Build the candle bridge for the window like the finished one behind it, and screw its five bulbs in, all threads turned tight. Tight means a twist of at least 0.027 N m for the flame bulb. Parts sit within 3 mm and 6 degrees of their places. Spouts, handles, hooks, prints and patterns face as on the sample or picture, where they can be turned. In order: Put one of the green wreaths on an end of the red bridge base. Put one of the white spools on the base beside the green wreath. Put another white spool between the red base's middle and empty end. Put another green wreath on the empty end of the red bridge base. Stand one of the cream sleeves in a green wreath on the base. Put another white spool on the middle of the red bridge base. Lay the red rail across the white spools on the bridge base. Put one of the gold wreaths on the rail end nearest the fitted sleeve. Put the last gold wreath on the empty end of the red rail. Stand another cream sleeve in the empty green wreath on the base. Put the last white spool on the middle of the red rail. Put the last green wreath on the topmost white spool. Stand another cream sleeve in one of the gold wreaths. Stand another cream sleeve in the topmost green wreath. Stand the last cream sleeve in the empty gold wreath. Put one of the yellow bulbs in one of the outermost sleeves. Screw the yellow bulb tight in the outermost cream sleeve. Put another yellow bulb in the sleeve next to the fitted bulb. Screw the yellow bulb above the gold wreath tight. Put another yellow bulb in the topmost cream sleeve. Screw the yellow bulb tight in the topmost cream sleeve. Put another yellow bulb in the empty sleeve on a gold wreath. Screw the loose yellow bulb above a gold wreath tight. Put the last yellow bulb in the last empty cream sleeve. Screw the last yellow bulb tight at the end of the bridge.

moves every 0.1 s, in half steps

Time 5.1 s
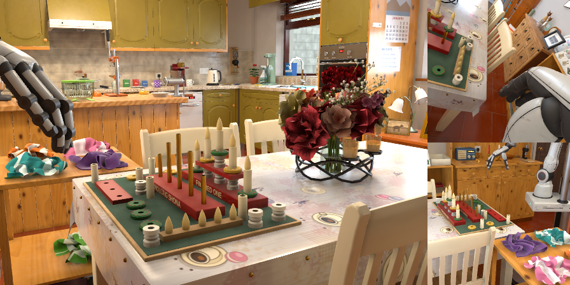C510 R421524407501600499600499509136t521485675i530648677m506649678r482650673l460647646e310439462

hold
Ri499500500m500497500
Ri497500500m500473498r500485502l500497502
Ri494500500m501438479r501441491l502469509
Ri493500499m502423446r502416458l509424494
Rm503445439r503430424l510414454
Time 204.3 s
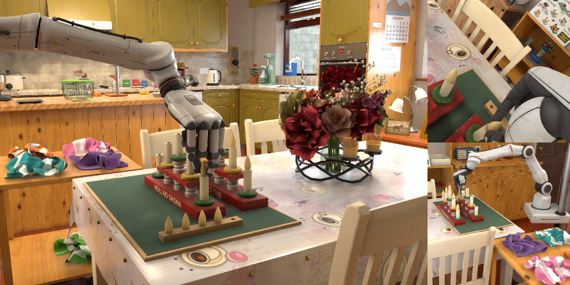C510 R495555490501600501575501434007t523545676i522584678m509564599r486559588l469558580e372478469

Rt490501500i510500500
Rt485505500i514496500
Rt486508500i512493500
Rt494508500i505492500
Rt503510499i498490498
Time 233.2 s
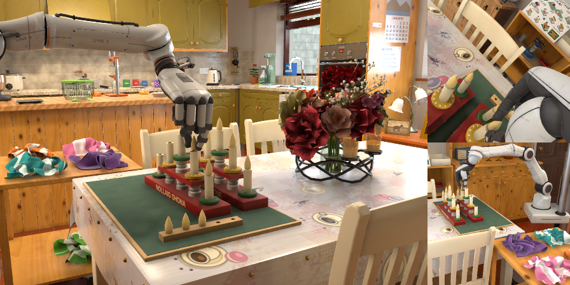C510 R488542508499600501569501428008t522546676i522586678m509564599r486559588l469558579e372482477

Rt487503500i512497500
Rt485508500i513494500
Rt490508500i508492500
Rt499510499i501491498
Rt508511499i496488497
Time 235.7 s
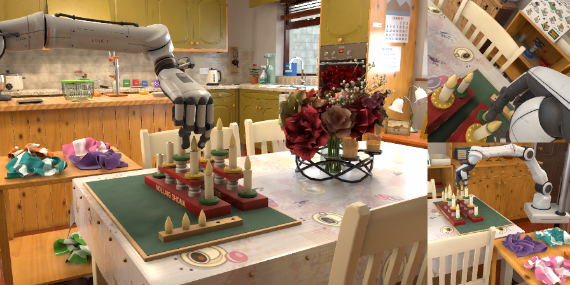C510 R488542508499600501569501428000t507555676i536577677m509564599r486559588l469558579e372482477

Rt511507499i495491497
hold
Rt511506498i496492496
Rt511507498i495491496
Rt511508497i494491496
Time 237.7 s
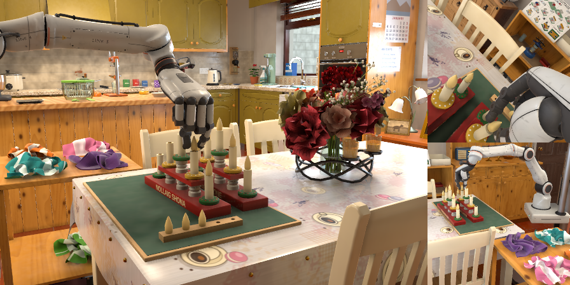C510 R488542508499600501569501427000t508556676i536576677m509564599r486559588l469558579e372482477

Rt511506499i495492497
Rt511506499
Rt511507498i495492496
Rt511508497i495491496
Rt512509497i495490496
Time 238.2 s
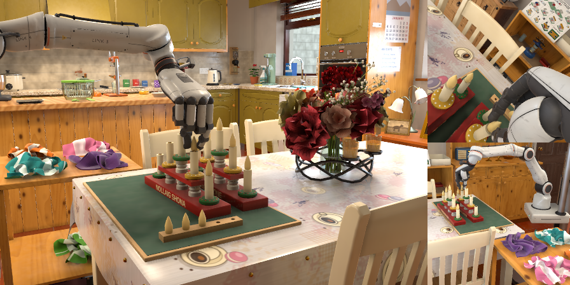C510 R488542508499600501569501427000t512553676i531579678m509564599r486559588l469558579e372482477

Rt512511496i496489496
Rt511512496i496488496
Rt510514495
hold
Rt502498499i499502499
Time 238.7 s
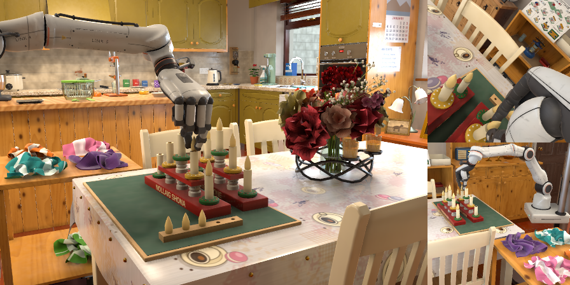C510 R488542508499600501569501427002t521549676i523582678m509564599r486559588l469558579e372482477

Rt501495499i499505499
Rt500496500i500505500
R498498499t494498500i505502500
Rt488502500i511498500
Rt485507500i514494500
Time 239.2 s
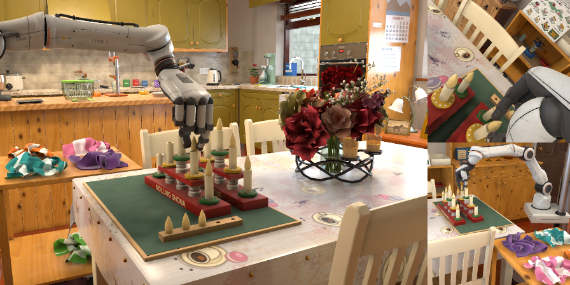C510 R488543508499600501569501428009t518545676i526586678m509564599r486559588l469558579e372482477

Rt489508500i510493500
Rt498509500i503492499
Rt506511499i496489497
Rt511513498i494487496
Rt511507499i495491497
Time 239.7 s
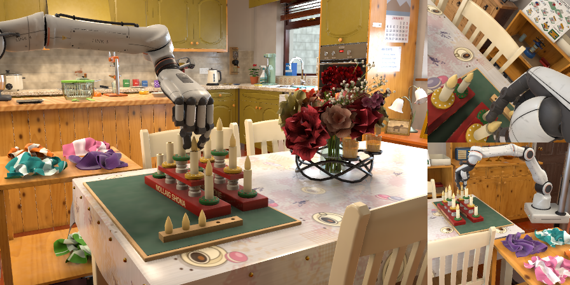C510 R488542508499600501569501427000t509557676i535576677m509564599r486559588l469558579e372482477

hold
Rt510506498i495492496
Rt511508497i495491496
Rt511509497i494491496
Rt512510496i495490495
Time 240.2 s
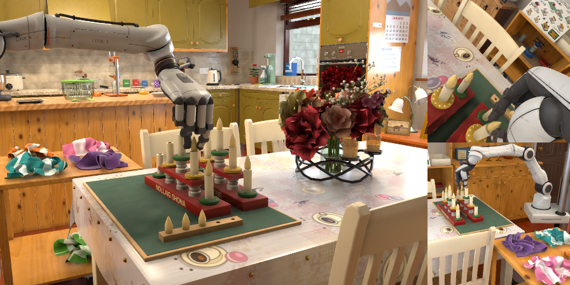C510 R488542508499600501569501427000t513552676i530580678m509564599r486559588l469558579e372482477

Rt511512496i495489496
Rt510513495
Rt508514495
Rt502499500i499501500
Rt501496500i499504500
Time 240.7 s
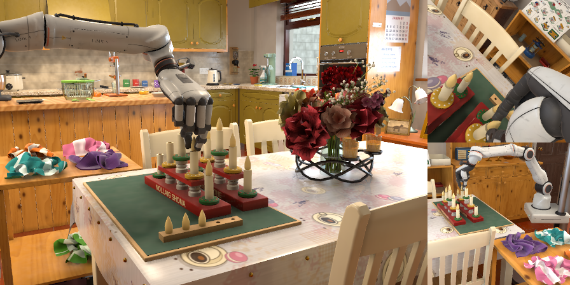C510 R488543508499600501569501427003t521549676i523582678m509564599r486559588l469558579e372481477

R500498500t501495500i500505500
Rt497497499i503503499
Rt490501500i509500500
R497498497t485506500i513495500
Rt486508500i512493500
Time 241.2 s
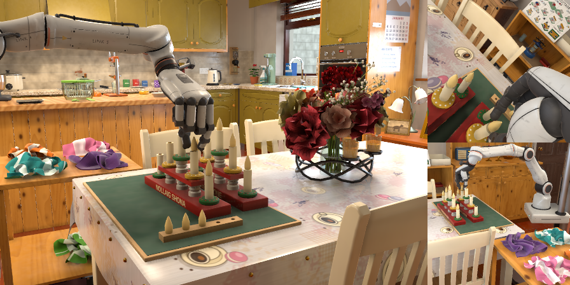C510 R488543508499600501569501428008t515546676i529586678m509564599r486559588l469558579e372482477

Rt494509499i505492499
Rt503510499i498490498
Rt510512499i494488497
Rt512507499
Ri496492497
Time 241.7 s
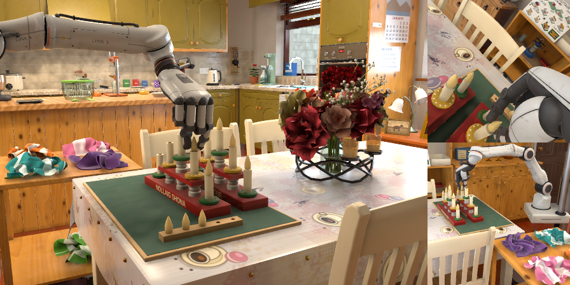C510 R488543508499600501569501427000t509556676i534577678m509564599r486559588l469558579e372482477

Rt511506498i496492496
Rt510507498i495491496
Rt511508497i495491495
Rt511510496i495490495
Rt511511496i495489495
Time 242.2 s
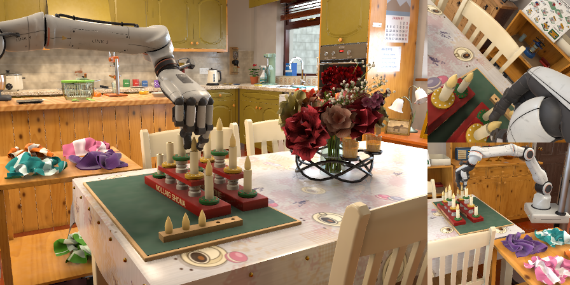C510 R488543508499600501569501427000t515552676i529581678m509564599r486559588l469558579e372482477

Rt511512496i496488496
hold
Rt504499500i498500500
Rt502497500i499502500
Rt501495500i499504500
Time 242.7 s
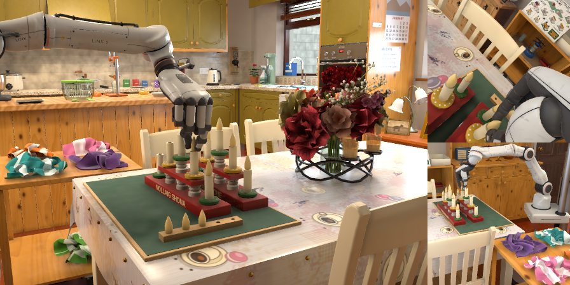C510 R488543508499600501569501427004t522548676i522584678m509564599r486559588l469558579e372481477

Rt499496499i501503499
Rt492499500i506501500
Rt487503500i512497500
Rt485507500i513493500
Rt491508499i509492499
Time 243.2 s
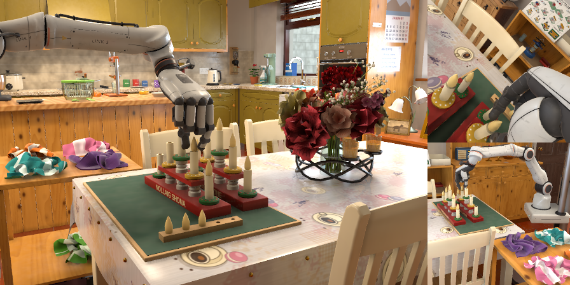C510 R488543508499600501569501428006t512547676i532584678m509564599r486559588l469558579e372482477

Rt499510499i501491498
Rt508512499i496489497
Rt511512499i494488497
Rt511506500i495492498
Rt511506499
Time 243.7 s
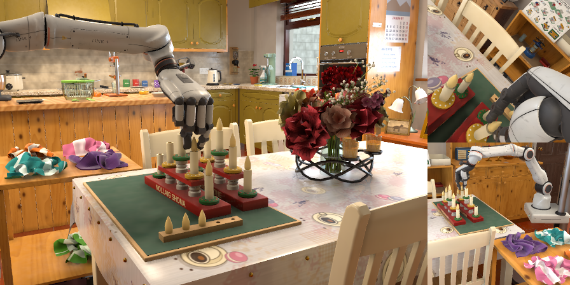C510 R488542508499600501569501427000t509556676i534577678m509564599r486559588l469558579e372482477

Rt511506498i495492496
Rt512508497
Rt512509496i495490495
Rt511511496i495489495
Rt511512496i495488495
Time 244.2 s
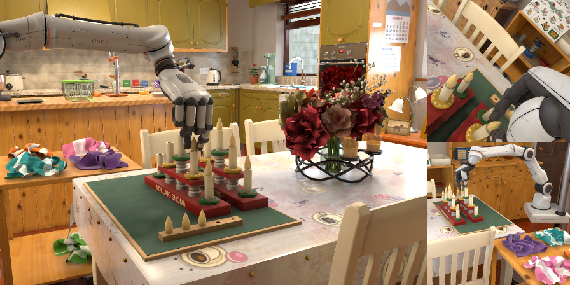C510 R488543508499600501569501427000t516551676i528581678m509564599r486559588l469558579e372482477

Rt510513496
R498498499
Rt502498499i499501500
Rt501495499i499505500
hold
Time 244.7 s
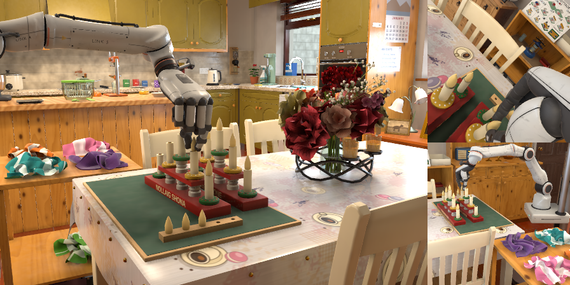C510 R488543508499600501569501427005t522547676i522584678m509564599r486559588l469558579e372482477

R498498499t496497500i504503500
Rt489502500i510499500
Rt485506500i514494500
Rt487508500i511493500
Rt496509500i504492499
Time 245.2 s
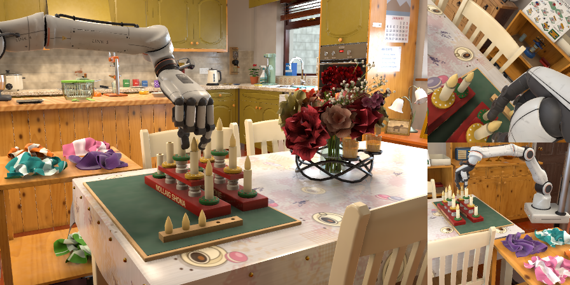C510 R488543508499600501569501428001t507550676i536581678m509564599r486559588l469558579e372482477

Rt505511499i497490497
Rt510513498i494487496
Rt511507499i495491497
hold
Rt511506499i496492497
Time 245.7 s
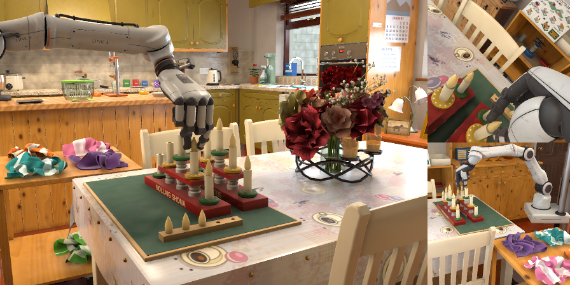C510 R488543508499600501569501427000t509556676i534577678m509564599r486559588l469558579e372482477

Rt511507498i495491496
Rt512508497i494491496
Rt513510496i495490495
Rt513511496i496489495
Ri496488496
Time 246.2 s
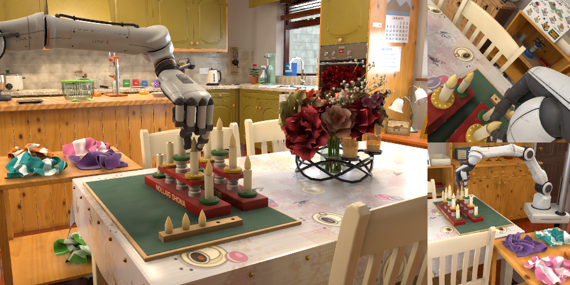C510 R488543508499600501569501428000t514551676i527581678m509564599r486559588l469558579e372482477

Rt512513496i498488496
Rt509512496
Rt507505498i501494497
Rt506496500i499503499
Rt507493501i499506500
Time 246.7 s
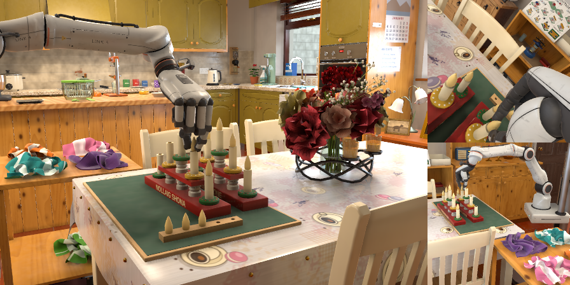C510 R488543508499600501569501428002t517550675i523582677m509564599r486559588l469558579e372481477

Rt505495500
R498498499
Rt499499500i500501500
hold
Rt500501500m500500501
Rt500501501i500501501m500498505r500500503l500499502
Rm499498506l501498504
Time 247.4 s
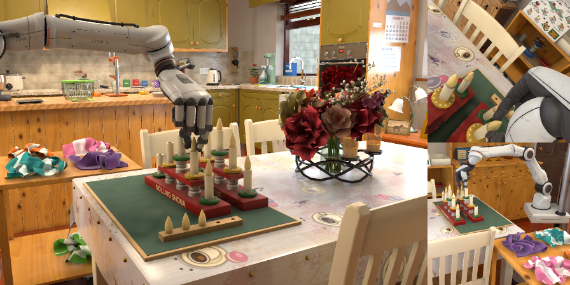C510 R488543508499600501569501427009t522545676i522587678m509562602r486559590l469557581e372482477

Rt500497501i499504501r500500503l501498504
Rt500491500i499509500r500500503l501499503
Rt500490500i499510500m500500501r500499502
Rl500500501
Rr500499501
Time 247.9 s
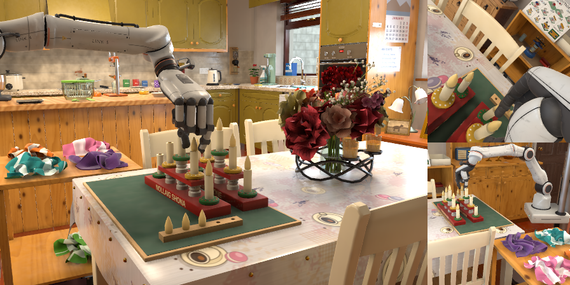C510 R488543508499600501569501427023t521536677i522597678m509562605r486558593l470556584e372482477

hold
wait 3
R498488499
R498474499
R498462496
R498456493
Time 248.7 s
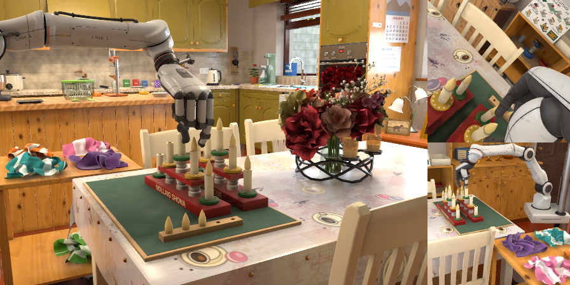C510 R488538508499600501569501427024t521535677i522598678m509562605r486557594l470556585e372482477

R501460480
R506474463
R506496437
R509510416
R511522407
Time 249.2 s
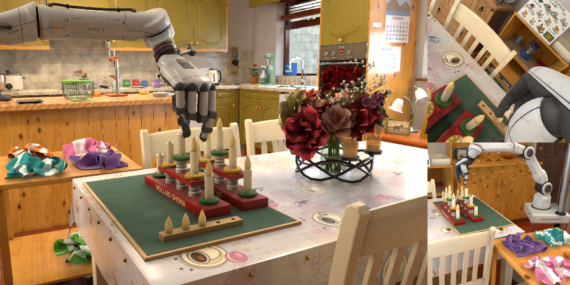C510 R490534495499600501569501428024t521535677i522598678m509562605r486557594l470556585e371479472

R510534408498500499500
R510544411
R510548411
R509556418
R508564426
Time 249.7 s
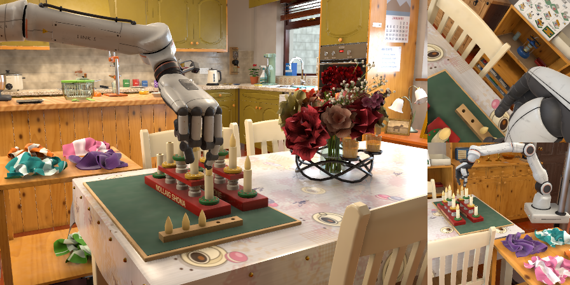C510 R493547471499600501569501428024t521535677i522598678m509562605r486557594l470556585e368475463

R505568441
R502566457
R500550479
R498534490
R498516496
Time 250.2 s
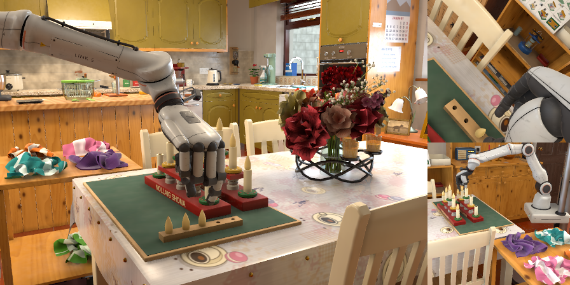C510 R494562462499600500569501428024t521535677i522598678m509562605r486557594l470556585e370476460

R498504499
hold
hold
hold
R499506502
R500516503
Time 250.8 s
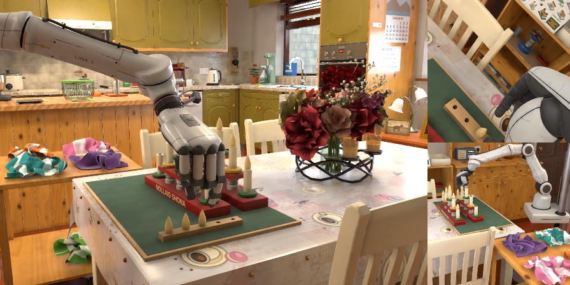C510 R494563461500600500569500428024t521535677i522598678m509562605r486557594l470556585e370476460

R499532502
R498540499
R498540499
R498532499500500497500
R498522499
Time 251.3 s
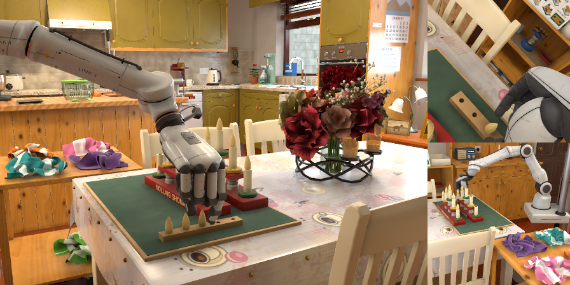C510 R495573462500600500569500428024t521535677i522598678m509562605r486557594l470556585e372477461

R498512499
R498506499
hold
hold
hold
Rt500507500i500493500
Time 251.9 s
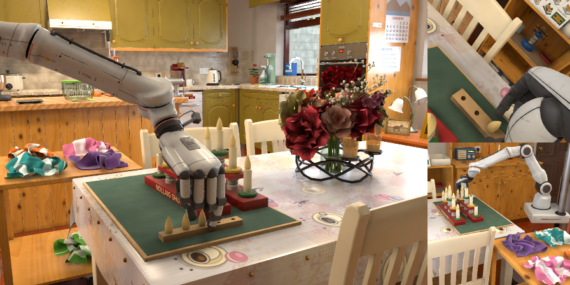C510 R495576462500600500569500428024t521535677i522598678m509562605r486557594l470556585e373478461

Rt500513500i501488500
Rt500513500i501486500
Rt500511500i500493500
Rt500504500i500494500
Rt500500499i500497499
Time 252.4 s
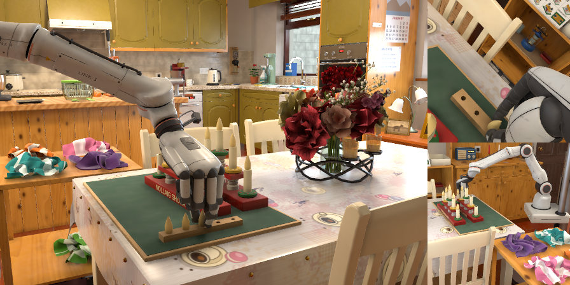C510 R495576462500600500569500428003t522549677i522585679m509562605r486557594l470556585e373478461

Rt500504498i501492497m500500498r500500499l500500499
Rt501509497i502489496m500499495r500500496l501500496
R498490499t501513496i502489496l501501496
R498476499m500500495r500500496l501501496
R496454507m500500495r500500496l501501496
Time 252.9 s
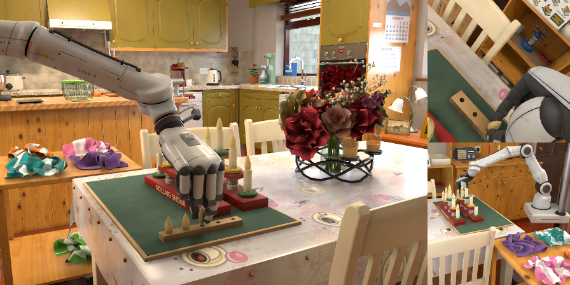C510 R495573462500600500569500428001t521549676i523582678m509561600r486557589l470556580e372477461

R493430520r500500496
R488416539m500500496r500501496l500501497
R482418555i501489497m500500496r500501496l500501497
R477420570
R475426576m500500496r499501496l500501497
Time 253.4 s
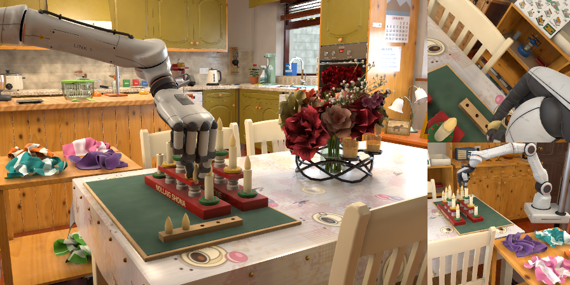C510 R490551476501600500569499427001t521549676i522582678m509562594r486558583l470558575e367474464

R474430583
R473436584m500501497r499501497l500501498
R472440589m500502498r500502498
R470444590
R471448593
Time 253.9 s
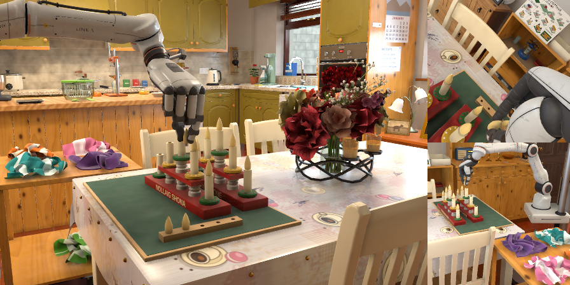C510 R484536498501600500569499427002t521549676i522582678m509564590r486560580l469559573e365475471

R471454593
R470462590
R474474580
R479490561
R486506538
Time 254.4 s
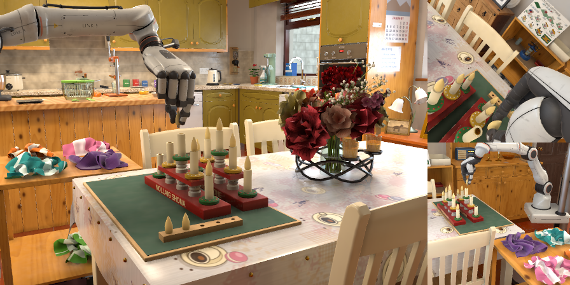C510 R477528522501600500569499427002t521549676i522582678m509564590r486560580l469559573e368480481

R494510516
hold
R498500499
hold
hold
R503500503498500499500
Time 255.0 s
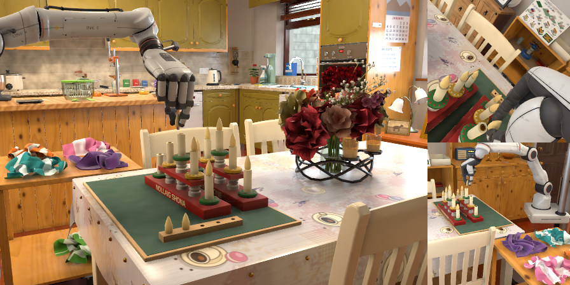C510 R477529523500600500569500428002t521549676i522582678m509564590r486560580l469559573e368481482

R506502508497500497500
R505506510497500497500
R502508507498500496500
R500508500
R498506496
